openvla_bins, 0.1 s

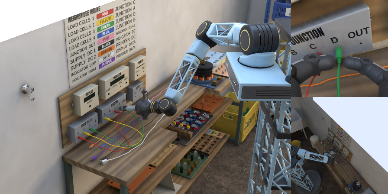R -118 65 2406, -85 4 52, 52 -2 85, 12, tips 0 -19 158, 30 123 158, 0 16 160, -30 123 158. Base. Camera 2041, 1 -89 -45

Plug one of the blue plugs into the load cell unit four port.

137 121 127 125 133 128 20 128 128 128 128 128 128 128 128 128 128 128 128 128 128 128
